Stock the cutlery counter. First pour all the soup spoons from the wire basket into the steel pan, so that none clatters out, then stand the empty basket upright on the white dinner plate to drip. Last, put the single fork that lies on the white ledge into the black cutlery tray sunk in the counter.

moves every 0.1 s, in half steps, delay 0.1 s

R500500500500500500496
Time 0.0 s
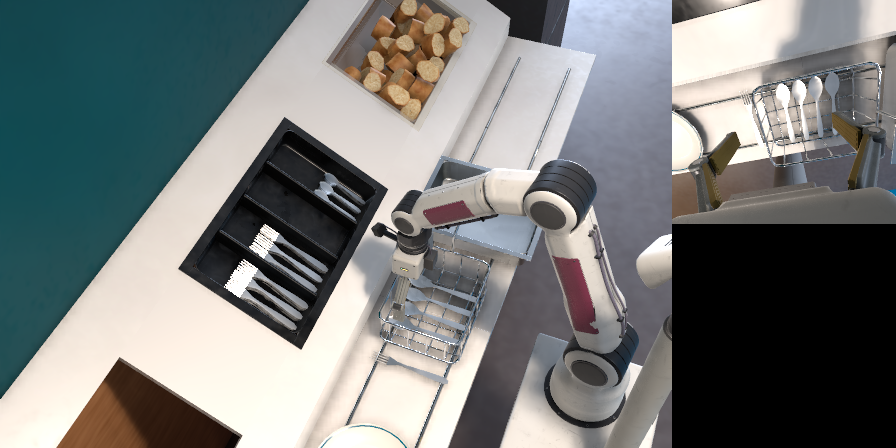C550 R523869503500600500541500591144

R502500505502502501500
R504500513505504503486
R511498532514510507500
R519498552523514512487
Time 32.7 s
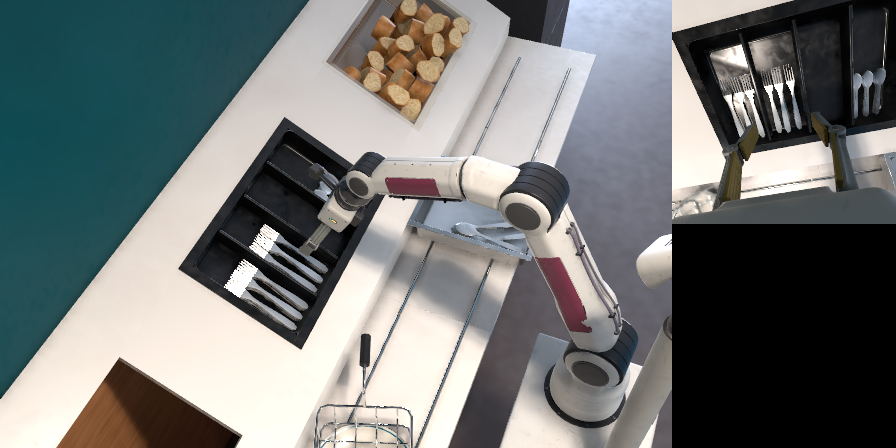C550 R471841525455587520541500591091

done
